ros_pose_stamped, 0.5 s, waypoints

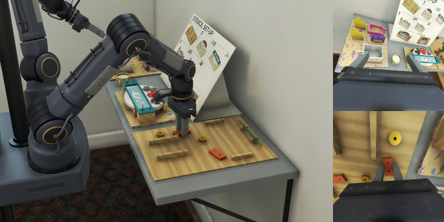R 488 -103 13, 0 0 -100, -20 98 0, 25. L 326 472 188, 78 -23 -58, -11 -96 24, 110. Base. Camera 42 -1453 838, 25 85 -47, 96 -29 -1
right_pose: {position: {x: 0.4885, y: -0.1026, z: 0.0131}, orientation: {x: -0.100, y: 0.995, z: -0.002, w: 0.000}}
right_gripper: {position: 0.0248}
left_pose: {position: {x: 0.3263, y: 0.4720, z: 0.1878}, orientation: {x: 0.888, y: 0.007, z: 0.440, w: 0.134}}
left_gripper: {position: 0.1100}
base: {forward: 0.0000, left: 0.0000, turn_left: 0.000}

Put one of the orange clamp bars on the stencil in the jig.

right_pose: {position: {x: 0.4854, y: -0.0914, z: 0.0659}, orientation: {x: -0.186, y: 0.982, z: -0.002, w: 0.001}}
right_gripper: {position: 0.0003}
left_pose: {position: {x: 0.3264, y: 0.4718, z: 0.1879}, orientation: {x: 0.888, y: 0.007, z: 0.440, w: 0.134}}
base: {forward: 0.0002, left: 0.0001, turn_left: 0.000}
